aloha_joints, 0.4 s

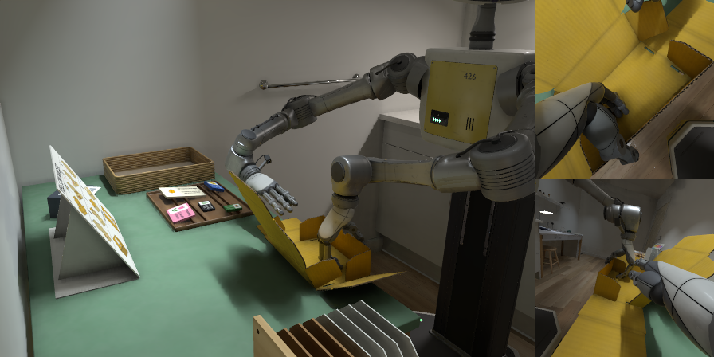R joints 43 54 -48 83 131 -68 -61, 565 -208 864, -32 41 -85, 19 91 37, 39, tips 31 105 101, 29 155 104, 4 166 110, -19 156 106. L joints 67 36 -86 109 62 -75 76, 523 37 834, -49 13 -86, -83 21 51, 65, tips 11 -3 134, 24 -83 135, 7 -87 134, -12 -85 132. Torso joints 754. Base. Camera 1198 840 1396, -46 -83 -33, -88 48 0
[1.178, 0.633, -1.508, 1.910, 1.089, -1.301, 1.334, 0.63, 0.011, -0.003, 0.134, 0.024, -0.083, 0.135, 0.007, -0.087, 0.134, -0.012, -0.085, 0.132, 0.743, 0.944, -0.840, 1.450, 2.282, -1.188, -1.061, 0.38, 0.031, 0.105, 0.101, 0.029, 0.155, 0.104, 0.004, 0.166, 0.110, -0.019, 0.156, 0.106, 0.754, 0.000, 0.000, 0.000]

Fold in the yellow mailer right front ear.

[1.173, 0.630, -1.512, 1.901, 1.090, -1.297, 1.327, 0.63, 0.011, -0.008, 0.134, 0.024, -0.087, 0.135, 0.007, -0.090, 0.135, -0.012, -0.085, 0.132, 0.713, 0.914, -0.856, 1.395, 2.276, -1.175, -1.120, 0.38, 0.030, 0.105, 0.101, 0.029, 0.155, 0.104, 0.004, 0.166, 0.110, -0.020, 0.156, 0.106, 0.754, 0.000, 0.000, 0.000]
